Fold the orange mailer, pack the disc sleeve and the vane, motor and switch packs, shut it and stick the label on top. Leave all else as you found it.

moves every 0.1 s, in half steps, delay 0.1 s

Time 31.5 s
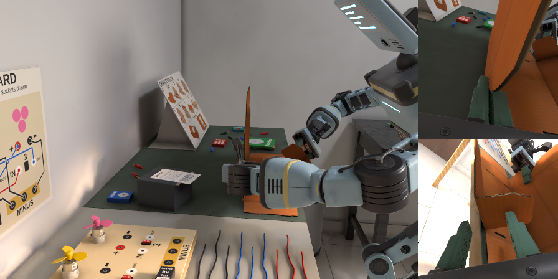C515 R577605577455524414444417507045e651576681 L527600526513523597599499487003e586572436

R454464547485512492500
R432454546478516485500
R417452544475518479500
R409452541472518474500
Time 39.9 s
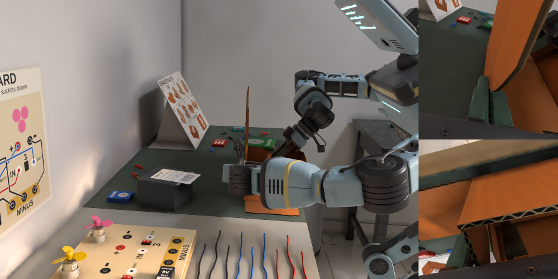C515 R552606576434575508488500401023e597550646 L527600526512523597599499488003e586573436

R456512502500500502478e495500491
R476510501
R490506501
hold
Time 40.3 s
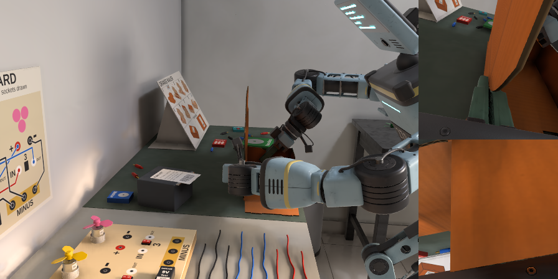C515 R545607576434575508488500401002e596550646 L527600526512523597599499488003e586573435

hold
hold
L500504502500502500540
L500504502500502500540
L500504502500500502536
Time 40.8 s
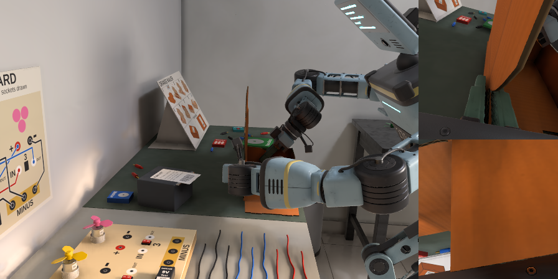C515 R545607576434575508488500401002e596550646 L527600526512523597599499488017e586573436

hold
hold
hold
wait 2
L498502488
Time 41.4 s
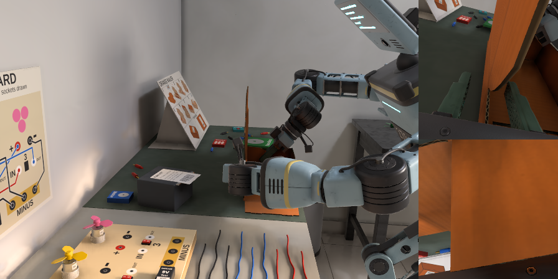C515 R545607576434575508488500401002e596550646 L527600526512523597599500488045e586573435

L495502466
L490502443
L490500429
L486500427500498498500
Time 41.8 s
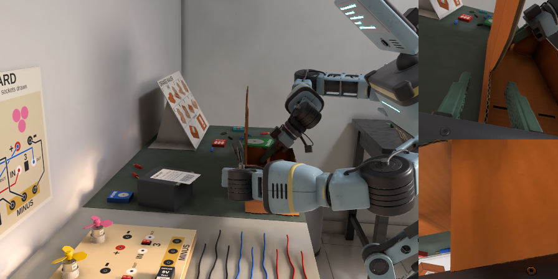C515 R544607576434575508488500401002e596550646 L526600517512523597599500488045e587573433

L476498431495494497500
L461496435491490495500e501478492
L444494433487484492500e490472501
L443500463483488492500
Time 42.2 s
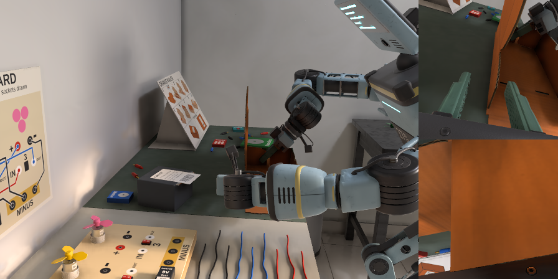C515 R544607576434575508488500401002e596550646 L520599502507527596600496494045e589570430

L452510517484500498500
L474516558486510502500
L502514574493516505500
L524510557497512505500
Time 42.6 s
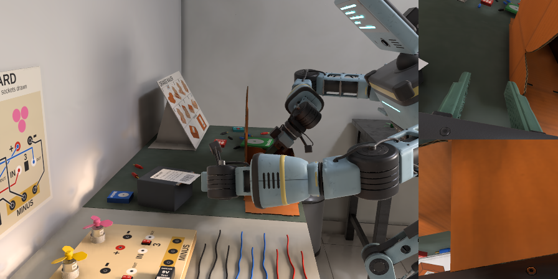C515 R544607576434575508488500401002e596549646 L513601508510537592599495491045e581567441

L534504528
L541500506502500500500
L551500505504500499500
L551500521510500499500
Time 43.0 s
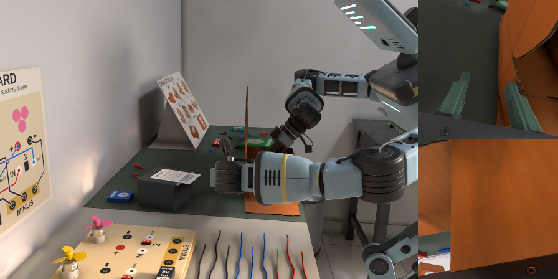C515 R544607576434575507489500401002e596550646 L522602512512536592599496489045e586568434

L546498540516500498500e517514479
L533498552520500497500
L518500556520500497500
L505502554518500498464
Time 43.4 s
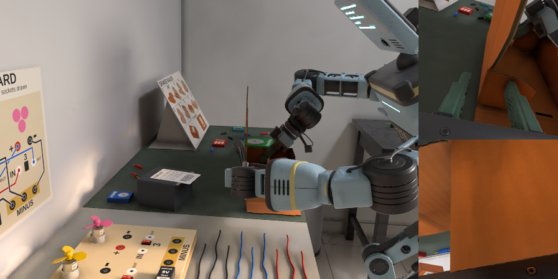C515 R544607576434575507489500401002e596550646 L529601522512524596599496489045e588573432

L499502549512500498500
L495500537508500499500
L491500523
L492502513
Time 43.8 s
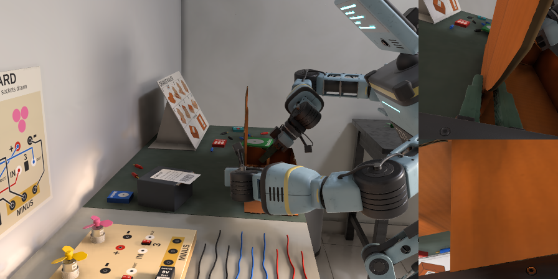C515 R544607576434575508488500401002e596550646 L528602530512517598599496489009e586576438

L497500508500500500497
L500500500500500500536
L501500492
L502500482498498498500
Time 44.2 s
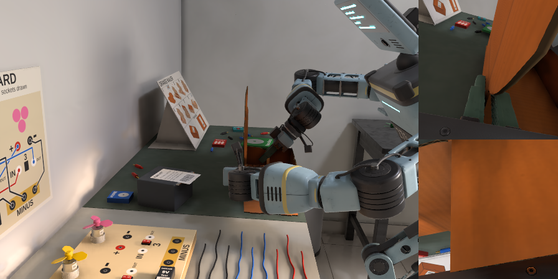C515 R544607576434575508488500401002e596550646 L528601530512517598599496488024e586576438

L504500469494498499500
L502500459488500502500
L498500454484502502500
L493502450484500502500
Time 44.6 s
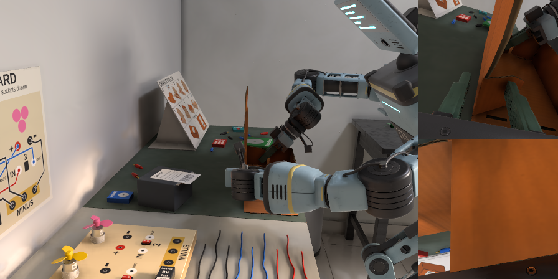C515 R544607576434575508488500401002e596550646 L529601522512525596599496489045e588573433

L493502450484500502500e507468477
L505502447488500502500
L527500446498500502500
L550504441506500503500
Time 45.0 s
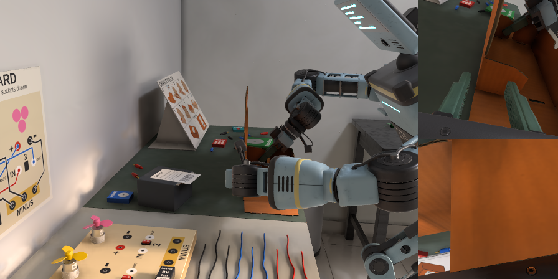C515 R544607576434575508488500401002e596550646 L531601511511532594599497489045e592568426

L570506438510498503500
L583508440510498503500
L587508446508500503500
L593508455506500503500
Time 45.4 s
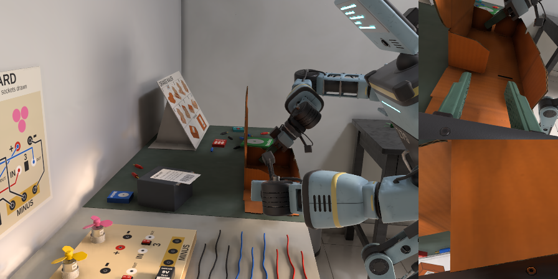C515 R544607576434575508488500401002e596550646 L548603498509526596600500491045e608568411

L596506465
L597504485496500503500
L592500512484502502500
L570498539478504501500
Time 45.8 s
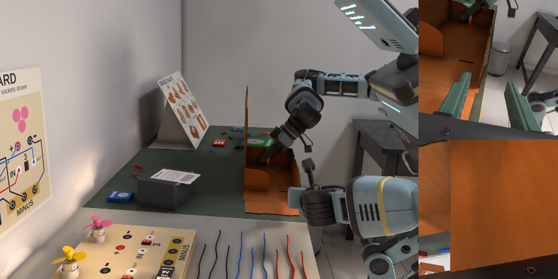C515 R544607576434575508488500401002e596550646 L567603494508528596600502491045e621563403

L534498560476504499500e484488504
L510500555480502499500
L500500528
hold
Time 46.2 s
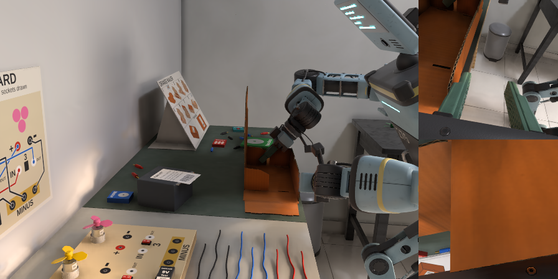C515 R544607576434575508488500401002e596550646 L573603505510542590599500489045e620560403

hold
L498500500
L488500502
L475500505
L461500513
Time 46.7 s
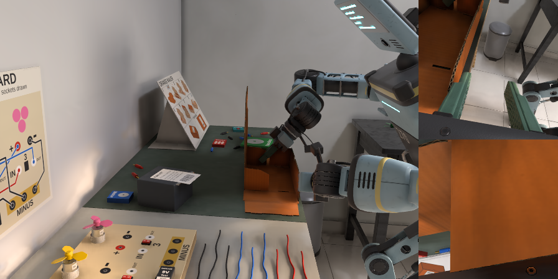C515 R544607576434575508488500401002e596550646 L572603505510542590599500489045e619561404

L450502521
L453502537
L465500551
L480500559
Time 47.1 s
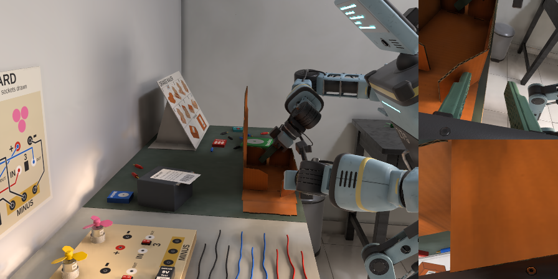C515 R544607577434575508487500401002e596550646 L563603511510542590599500489045e609565410

L494500559
L505500552500500500464
L512500545
L513502533
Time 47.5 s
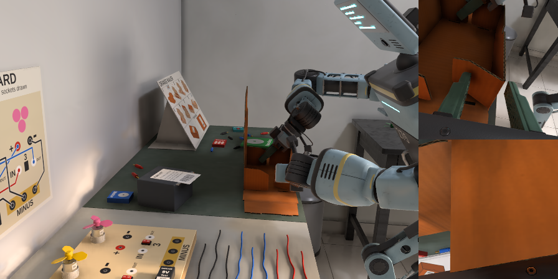C515 R544607576434575508488500401002e596550646 L562603523510542590599500489036e603567415

L513500520
L508500511
hold
L500500500500502500536
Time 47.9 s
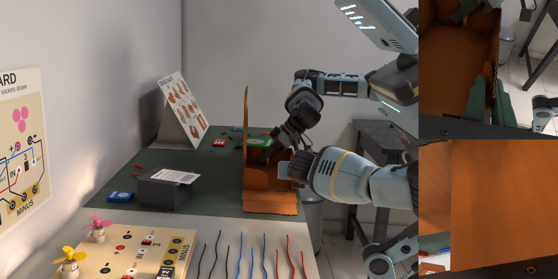C515 R544607577434575508488500401002e596550646 L564603526509542590599500489009e602567415

L499500492
L494500483e505490493
R500506498 L486502472
L485500462
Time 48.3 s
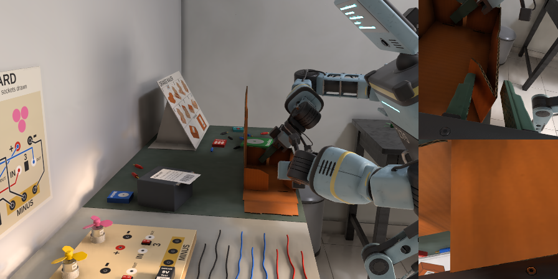C515 R544607576434575508488500401002e596550646 L563603525510542590599500489041e603566415

L490500455
L491500451
L493502450
L495502460
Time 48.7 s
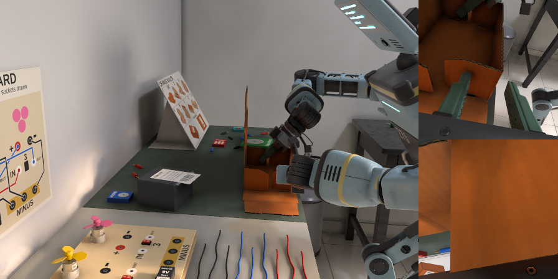C515 R544607576434575508488500401002e596550646 L561603514510542590599500489045e608565410

hold
hold
hold
hold
